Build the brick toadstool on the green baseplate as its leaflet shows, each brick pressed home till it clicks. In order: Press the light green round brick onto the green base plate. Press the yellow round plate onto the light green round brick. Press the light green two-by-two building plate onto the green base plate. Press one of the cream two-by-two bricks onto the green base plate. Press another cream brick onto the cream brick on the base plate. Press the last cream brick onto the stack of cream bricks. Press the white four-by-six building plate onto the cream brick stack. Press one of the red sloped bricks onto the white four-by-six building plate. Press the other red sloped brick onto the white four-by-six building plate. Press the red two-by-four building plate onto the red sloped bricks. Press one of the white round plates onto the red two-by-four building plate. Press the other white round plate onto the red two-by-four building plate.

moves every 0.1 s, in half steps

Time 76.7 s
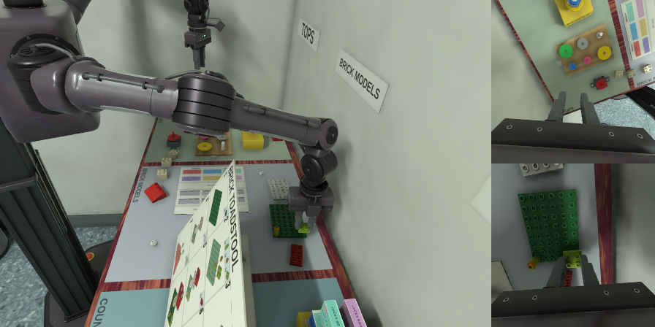C537 R548656383500600500600500503024e485554356 L461593521500600500461500408025e386511530

hold
R496498501
hold
hold
hold
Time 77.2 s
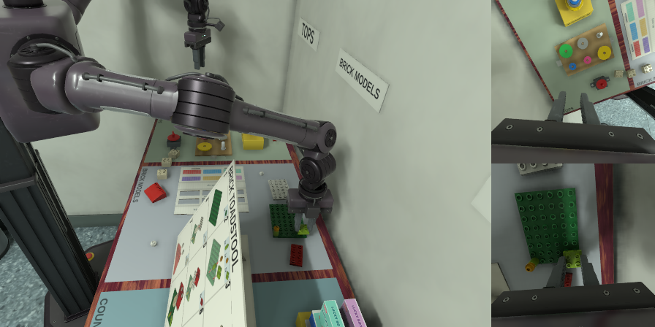C537 R548657383500600500600500503024e485554356 L461593521500600500461500408025e386511530

R495498503 L495500503
R494496505
L495498503
hold
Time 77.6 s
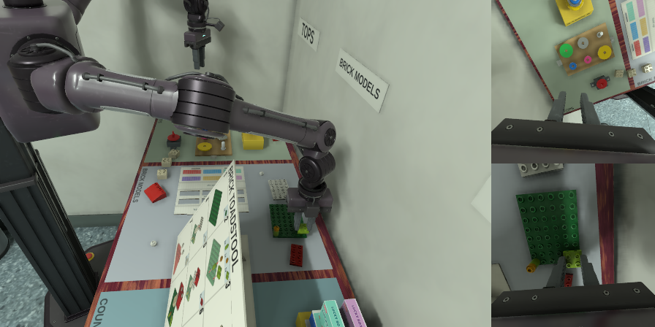C537 R547657383500600500600500504024e485554356 L460593522500600500461500408025e386511530

R496498501
hold
R496498499500502500500
R494500500
R492502500
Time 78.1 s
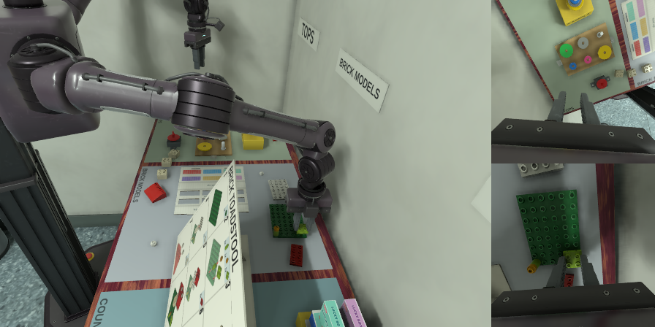C537 R547657383500600500600500503024e485554355 L460593522500600500461500408025e386511530

R494504500
R496504501
R498506501
R498506499
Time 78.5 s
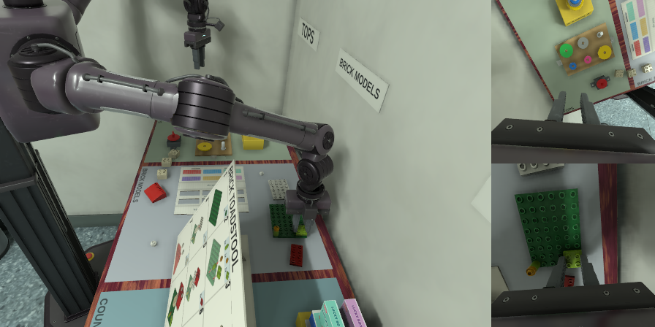C537 R547659383500600500600500503024e485555356 L460593522500600500461500408025e386511530

R496508499
R496514499
R496522499
R494526498
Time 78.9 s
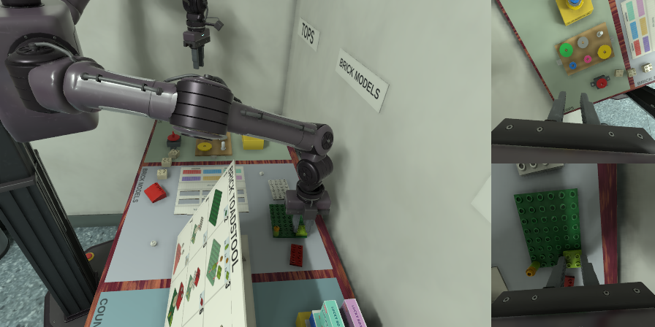C537 R547659383501600500600499502024e485556356 L460593522500600500461500408025e386511530

hold
R494524498
R496516499
R496510499
